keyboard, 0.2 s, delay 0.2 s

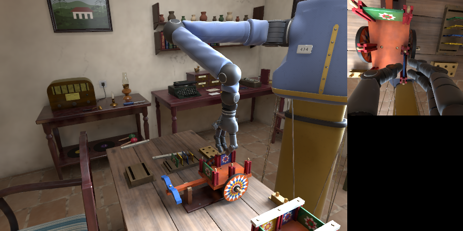R 225 495 855, -2 100 4, -40 -5 92, 11, tips 0 -17 177, 15 16 178, -15 16 178. Base. Camera 676, -1 34 94, 100 4 0

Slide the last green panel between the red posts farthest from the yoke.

> a22 r3 w13 e8 x1
